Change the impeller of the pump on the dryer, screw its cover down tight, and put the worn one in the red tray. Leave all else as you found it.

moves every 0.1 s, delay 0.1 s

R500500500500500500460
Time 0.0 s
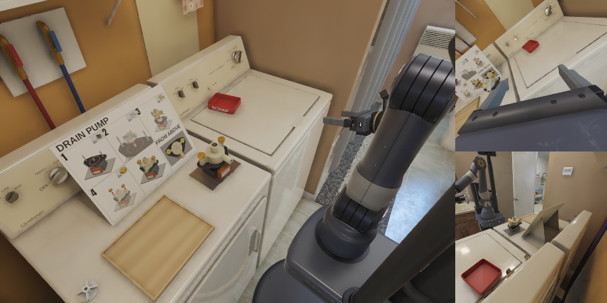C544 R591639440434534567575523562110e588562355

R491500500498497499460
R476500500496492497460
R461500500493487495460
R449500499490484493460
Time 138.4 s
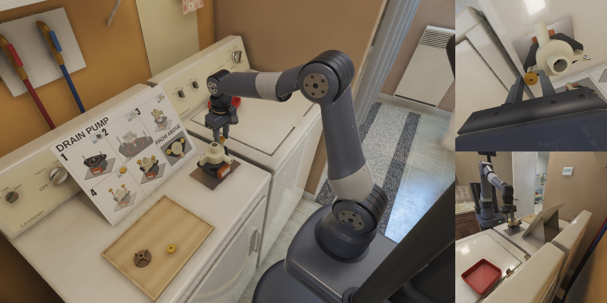C544 R496664438500600500438500421034e556574388

R501499500500445500500
R501499500500445500500
R501500500501444500500
R501500500501444500500
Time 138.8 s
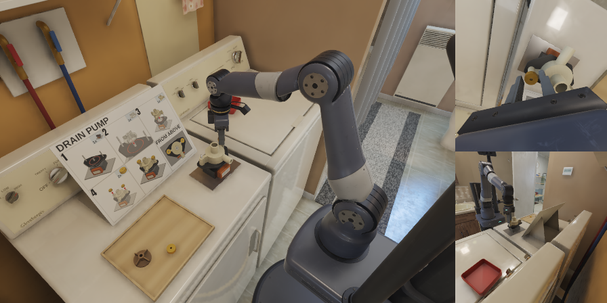C544 R496664438500600500527500404034e556574388

R501499499500445500500
R501499499500445500500
R501499500501444500500
R501499500501445500500
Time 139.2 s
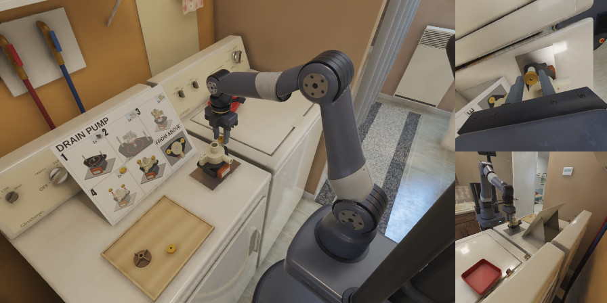C544 R496664438500600500584500446034e556574388

R501500500500444499500
R501500500500445499500
R501499500500445500500
R501499499500448500487
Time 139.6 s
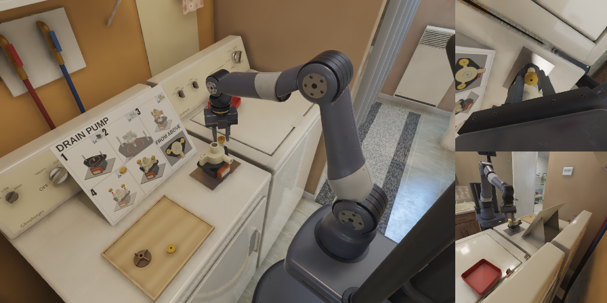C544 R496664438500600500594500535034e555574388

R501499499500467500500
R501500500500492500500
R500500500500521501500
R500500500500544501500
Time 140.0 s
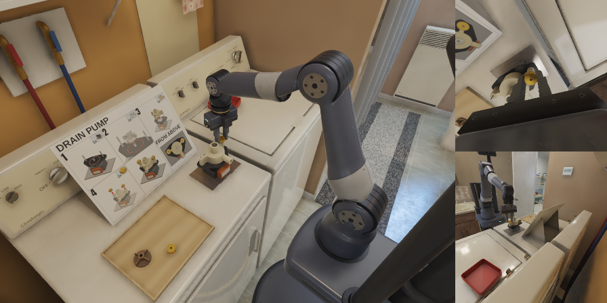C544 R496664438501600500583500556025e555574388

R501500500500555501500
R501500500500556500500
R501500500500555500500
R501500500500556501500
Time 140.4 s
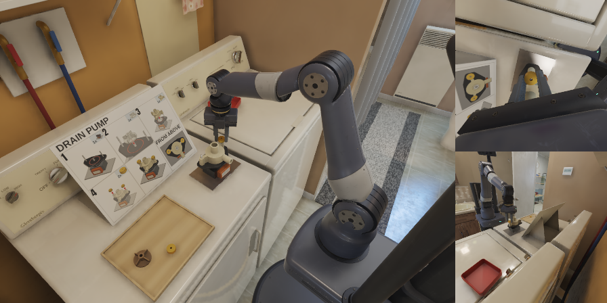C544 R496664438500600500595500470025e556574388

R501500500500555501500
R501500500499556501500
R501500500499555501500
R501500500500556500500
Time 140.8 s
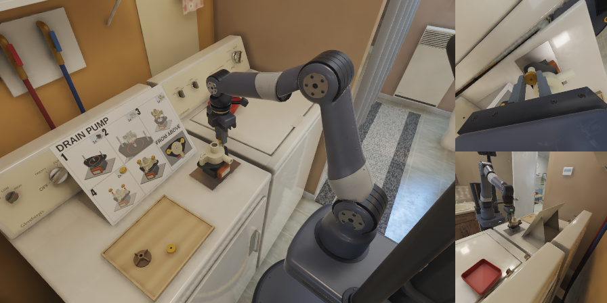C544 R496664438500600500542500409025e556574388

R501499500500556500500
R501499500500555500500
R501499500500555501500
R501500500500556501500
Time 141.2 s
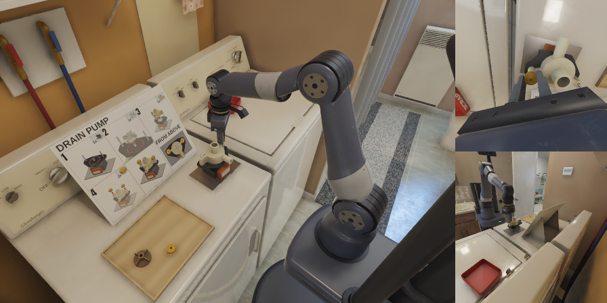C544 R496664438500600500471500404025e556574388

R501499500500556501500
R501499500499555501500
R501499500499555501500
R501500500500555500500
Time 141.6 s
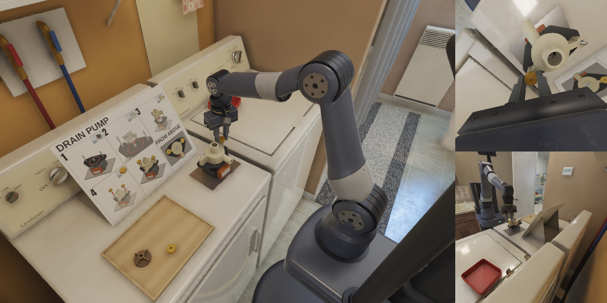C544 R496664438500600500406500466025e556574388

R501500500500556500500
R501500500500556501500
R501500500500556501500
R501500500500556501500
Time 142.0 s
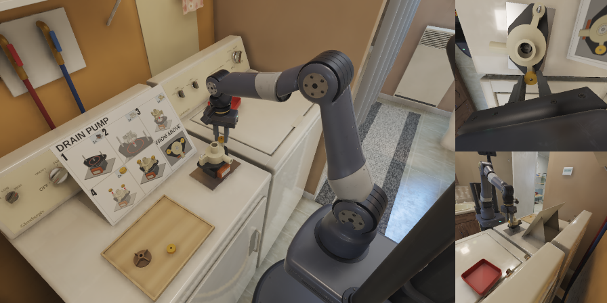C544 R496664438500600500412500547025e556574388

R501500500500556501500
R501500500500556501500
R501500500500555501500
R501500500500555501500
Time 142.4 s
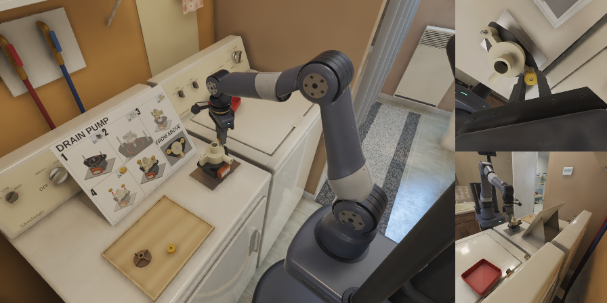C544 R496664438500600500476500597025e556574388

R501500500500556501500
R501500500500552500500
R501500500500532500500
hold
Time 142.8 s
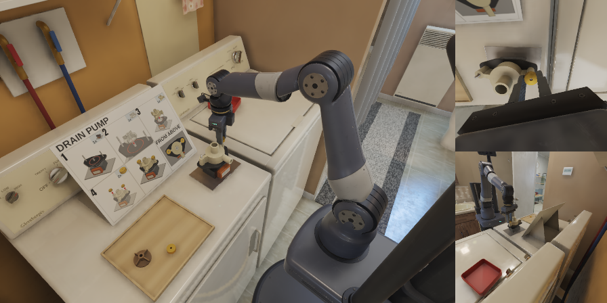C544 R496664438500600500541500591025e556574388

hold
R501499500500500500500
hold
R501499500500500500514
R501499500500499500509
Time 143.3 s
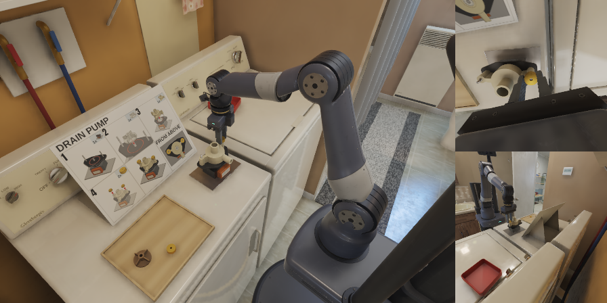C544 R496664438500600500545500589029e556574388

R501500500500495500500
R501500499500476500500
R501499499500456500500
R500499500500446500500
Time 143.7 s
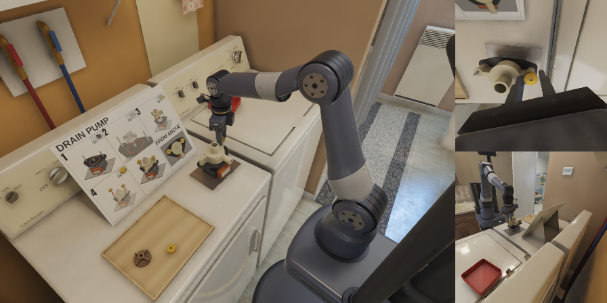C544 R496665438500600500521500598034e555574388

R500499500500444500500
R501500500500445500500
R501499500500445500500
R501499500500444500500
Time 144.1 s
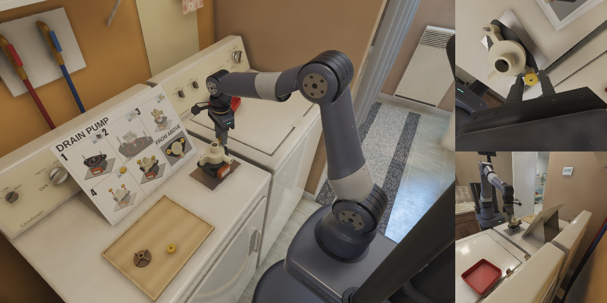C544 R495664438500600500435500576034e555574388

R501500499500444500500
R501500499501446500500
R501499500501445500500
R501499500500445500500
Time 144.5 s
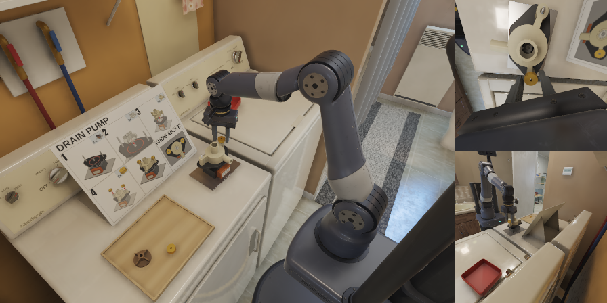C544 R495665438500600500400500502034e556574388

R501499500500445499500
R501500500500445499500
R501500500500444500500
R501499500500445500500
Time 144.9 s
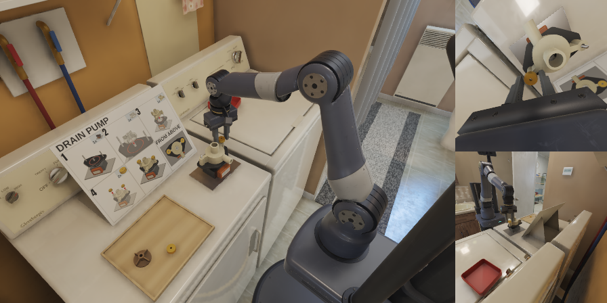C544 R495665438500600500431500427034e555574388

R501499499501445500500
R501499499501445500500
R501499500500445500500
R501499500500444499500
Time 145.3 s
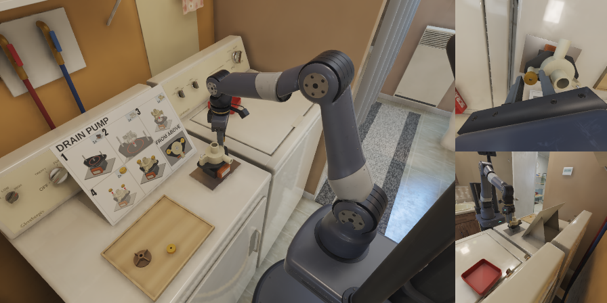C544 R496664438500600500507500400034e556574388

R501500500500446499500
R501500500500446500500
R501500500500445500500
R501499500501445500500
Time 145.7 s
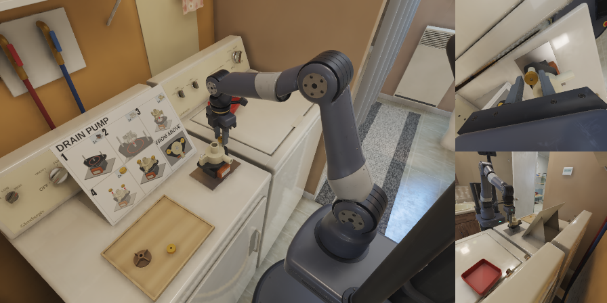C544 R496665438500600500578500437034e555574388

R501499499501445500500
R501499499500445500500
R501499500500444500500
R501500500500445500500
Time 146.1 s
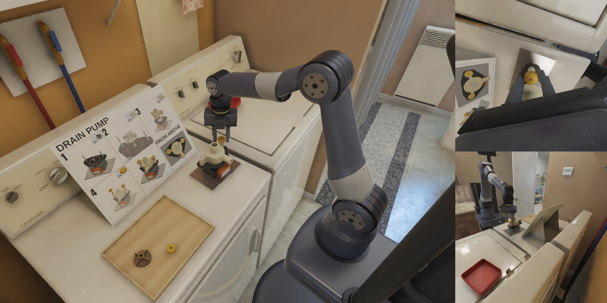C544 R496664438500600500599500516034e556574388

R501500500500449500487
R501499500500468500500
R501499500500492500500
R501499500500521500500
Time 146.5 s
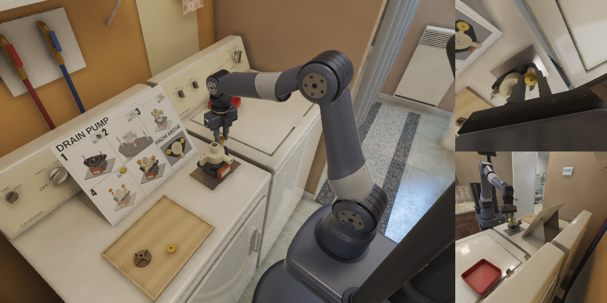C544 R496665438500600500580500560025e555574388

R501499500500544500500
R501499500500554501500
R501499500500555501500
R501499500500556500500
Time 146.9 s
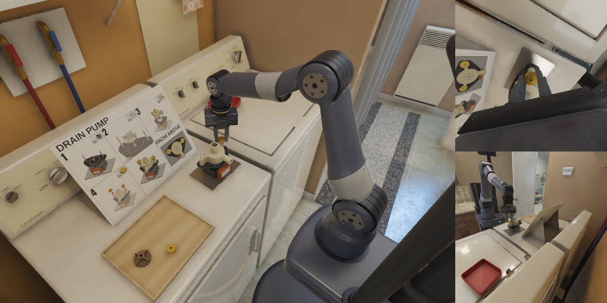C544 R496665438500600500600500490025e556574388

R501499499500555500500
R501499499500555500500
R501499499500556500500
R501499500500556501500
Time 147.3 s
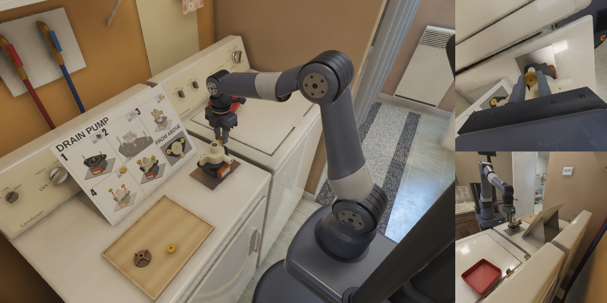C544 R496665438500600500568500427025e556574388

R501499500499556501500
R501499500500556501500
R501499500500556500500
R501499500500555501500
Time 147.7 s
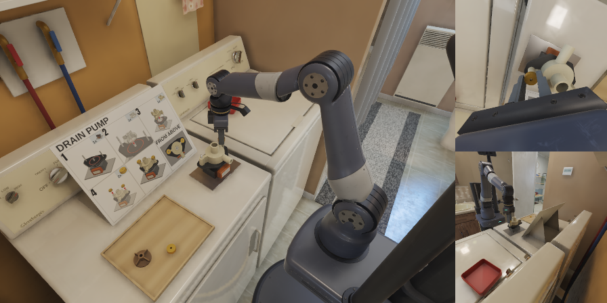C544 R496665438500600500481500402025e555574388

R501499500500556501500
R501499500500555501500
R501499500499556500500
R501499500499556501500
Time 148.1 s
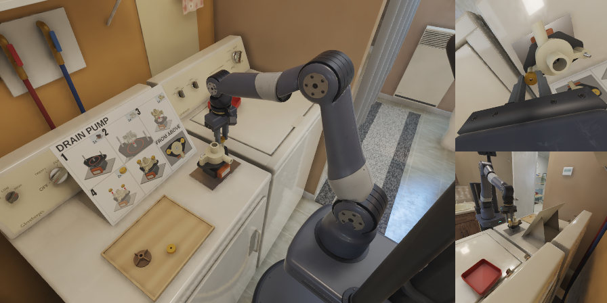C544 R496665438500600500420500440025e556574388

R501499500500555501500
R501499500500556501500
R501499500500556501500
R501499500500556501500
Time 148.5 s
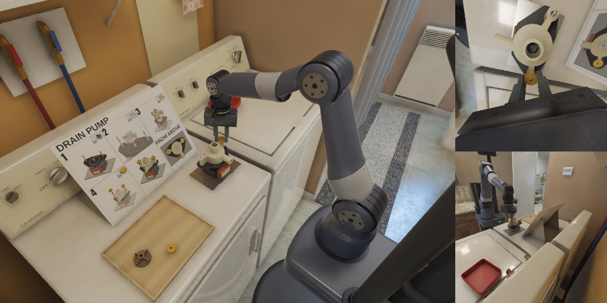C544 R496665438500600500404500529025e556574388

R501499500500555501500
R501499500500556501500
R501499500500555501500
R501499500500555501500
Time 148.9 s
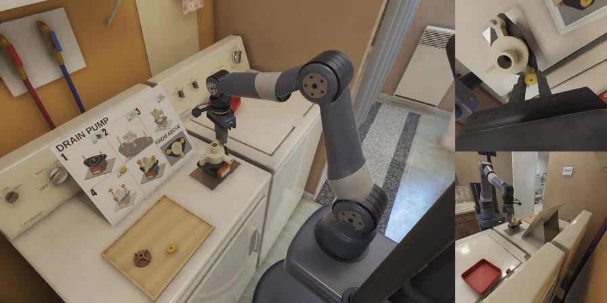C544 R496665438500600500457500590025e555574388

R501499500500556501500
R501499500500556501500
R501499500500552500500
R501499500500533500500
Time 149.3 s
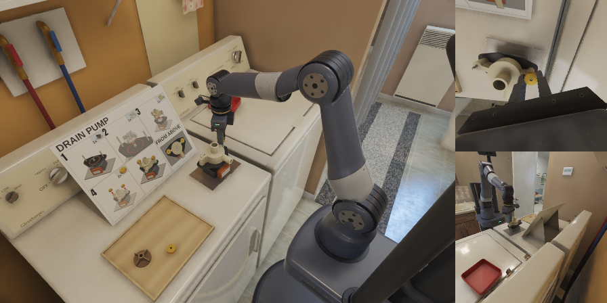C544 R496665438500600500527500596025e556574388

R501499500500512500500
hold
hold
R501499500500499500515
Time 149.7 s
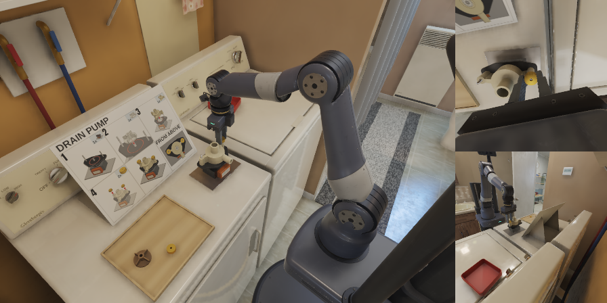C544 R496665438500600500546500589025e555574388

R501499500500494500509
R501500499500477500500
R501500499500459500500
R501499500500450500500
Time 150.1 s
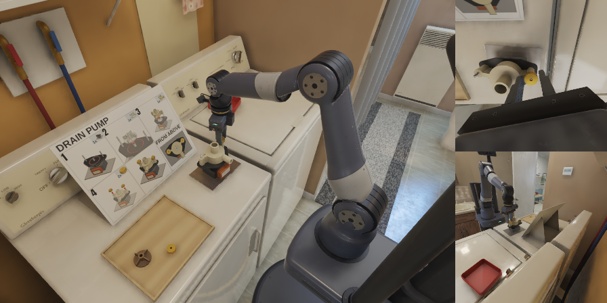C544 R496665438500600500515500599034e555574388

R501499500500448500500
R501499500500448500500
R501500499500448500500
R501500500500449500500
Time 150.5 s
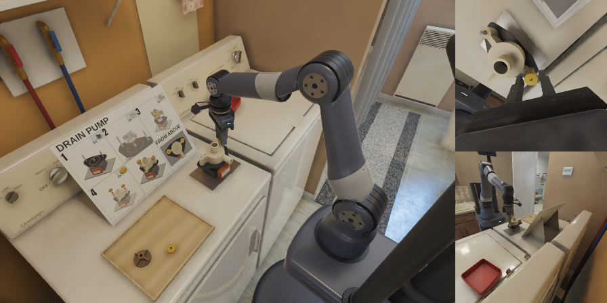C544 R496665438500600500441500581034e556574388

R501499500500448500500
R501499500500448500500
R501499499501449500500
R501500499501449500500
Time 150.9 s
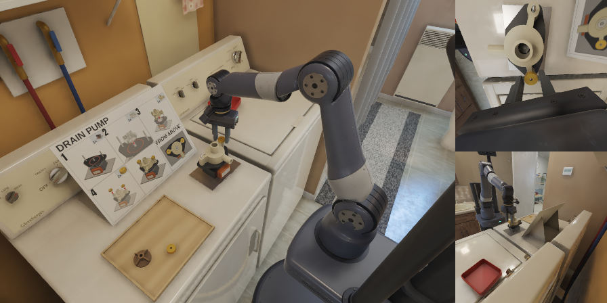C544 R496665438500600500403500526034e556574388

R501499500500448500500
R501499500500449499500
R501499500500449499500
R501500500500449500500
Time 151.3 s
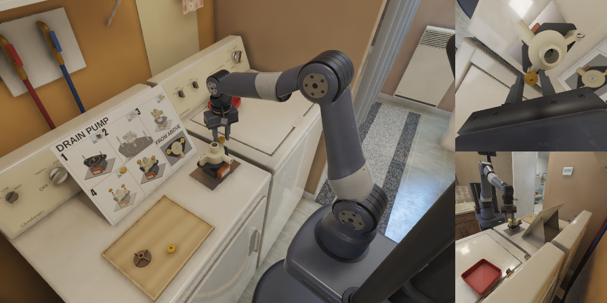C544 R496665438500600500413500451034e556574388

R501500500500448500500
R501499500500449500500
R500499500501449500500
R501500500501449500500
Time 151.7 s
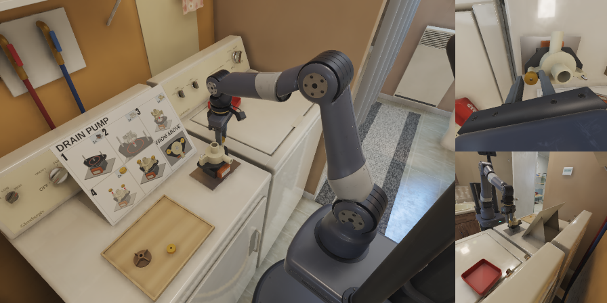C544 R495665438500600500481500402034e556574388

R501500499500452500466
R501499499500469500500
R501499500
hold
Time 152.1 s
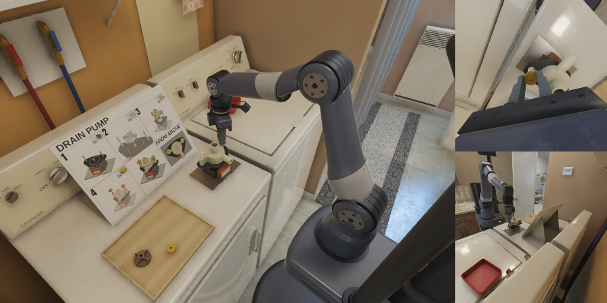C544 R496665438500600500527500404025e556574388

R501499500500500500500
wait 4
R501499500500520500500
R501499500500540500500
R501499500500548500500
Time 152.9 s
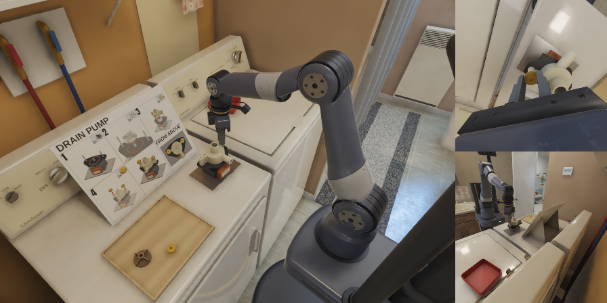C544 R496665438500600500508500400025e556574388

R501499500500548500500
R501499500500547500500
R501499500500546501500
R501499499500535501500
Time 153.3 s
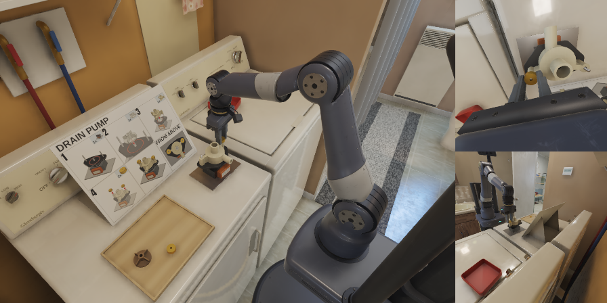C544 R496665438500600500434500425025e555574388

R501499499500523500500
R501499499499517500500
R501499499499516501500
R501499499500516501500
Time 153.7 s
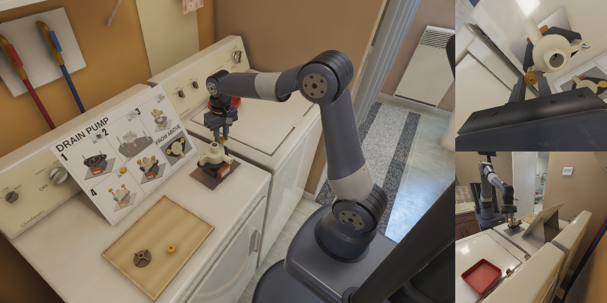C544 R496665438500600500415500448025e555574388

R501499499500516500500
R501499499500520500500
R501499499499523500500
R501499499499518500500
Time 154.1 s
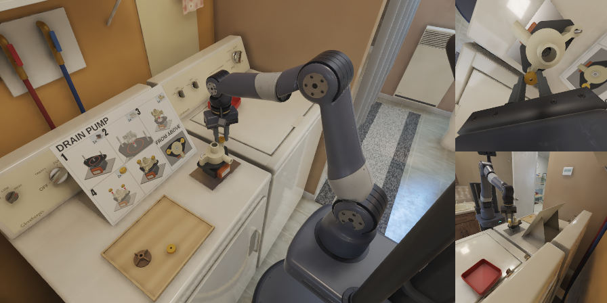C544 R496665438500600500404500471025e555574388

R501499499500512501500
R501499499500509501500
R501499499500508500500
R501499499500509500500
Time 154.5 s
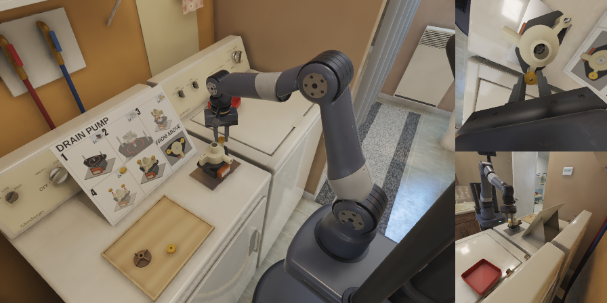C544 R496665438500600500400500491025e555574388

R501499499500510501500
R501499499500516501500
R501499499500521500500
R501499499499519500500
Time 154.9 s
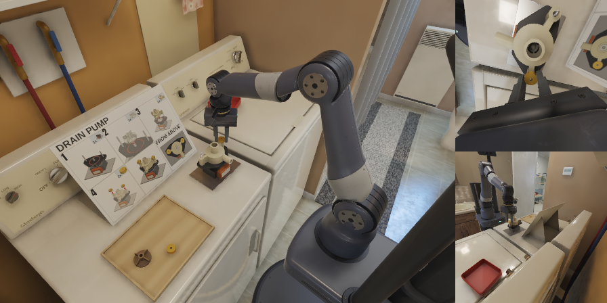C544 R496665438500600500401500510025e556574388

R501499499499512501500
R501499499500509501500
R501499500500498500500
hold
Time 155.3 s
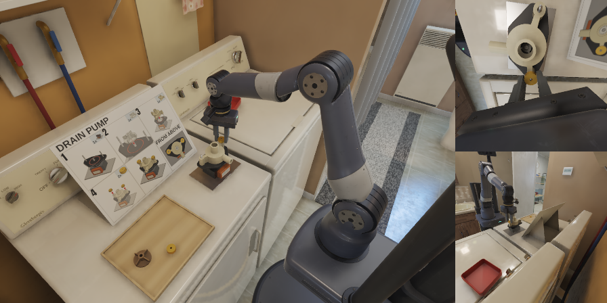C544 R496665438500600500404500527025e556574388

hold
hold
hold
R501499499500515500500
R501499499500528500500
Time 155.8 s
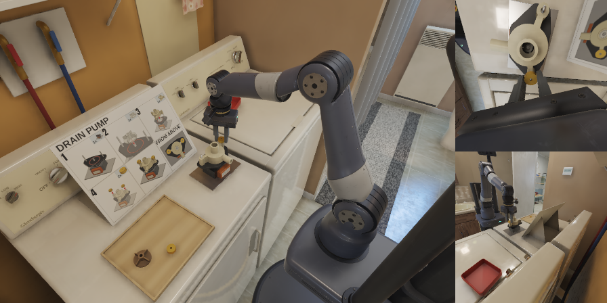C544 R496665438500600500403500525025e555574388

R501499499500522500500
hold
hold
hold
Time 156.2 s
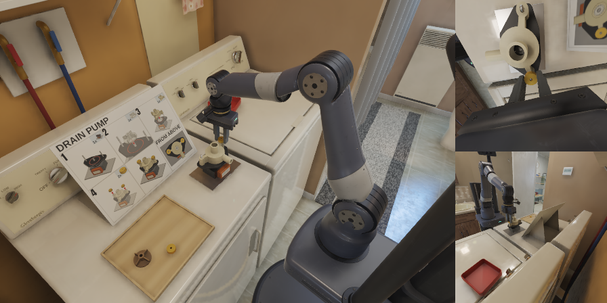C544 R496665438500600500412500548025e555574388

R501499500500508500500
R501499500500515500500
R501499500500511500500
hold
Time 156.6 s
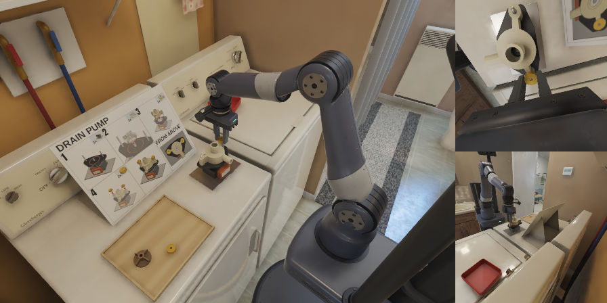C544 R496665438501600500419501559025e555574388

hold
R501499500500509501500
R501499500500515501500
R501499499500511500500
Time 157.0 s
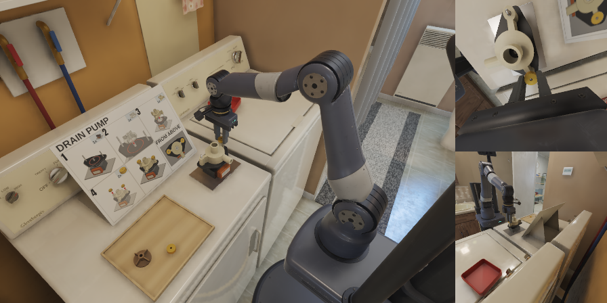C544 R496665438500600500426500568024e555574388

hold
hold
R501499500500501500515
R501499500500501500514
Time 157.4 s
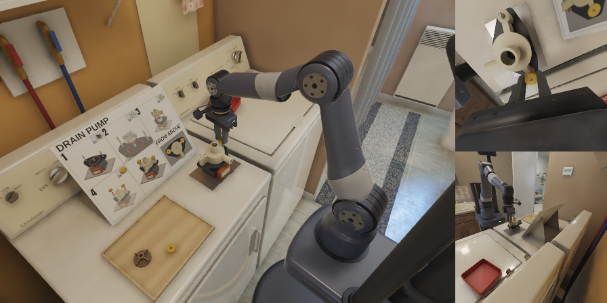C544 R496665438501600500429500570024e555574388

hold
hold
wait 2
R501492499
R501484499500499500500
